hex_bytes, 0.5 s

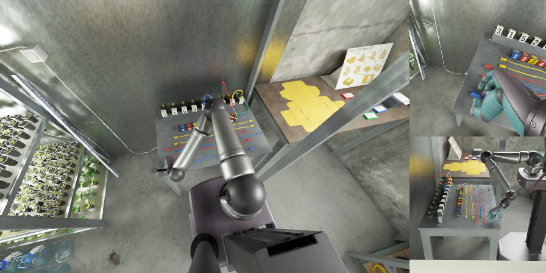R -242 846 303, -39 92 -5, -14 0 99, 11, tips 17 28 106, 17 66 108, 7 44 74, -10 40 66, -21 39 59. Base. Head -12 58. Camera 856, 0 85 53, 100 0 0

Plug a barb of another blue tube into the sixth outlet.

7C97FC876800800800E0F800800800800800800800800800800800800800800800800800800800800
